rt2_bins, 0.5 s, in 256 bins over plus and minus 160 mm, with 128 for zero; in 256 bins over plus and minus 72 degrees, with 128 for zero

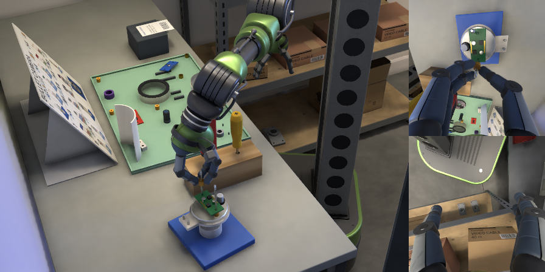R 116 -245 656, 6 15 -99, 91 40 12, 126, tips 0 -75 146, 12 74 147, -12 74 147. L 264 742 1019, -8 -1 -100, 85 52 -8, 4, tips 0 12 145, 12 -12 147, -12 -7 146. Base. Camera 106 1667 1902, 12 -77 -63, -99 -12 -4

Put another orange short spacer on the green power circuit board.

0 128 128 128 128 128 128 0 128 128 128 128 128 128 128 128 128 128 128 112 128 128 128 245 128 131 129 128 124 129 128 128 128 128 128 128
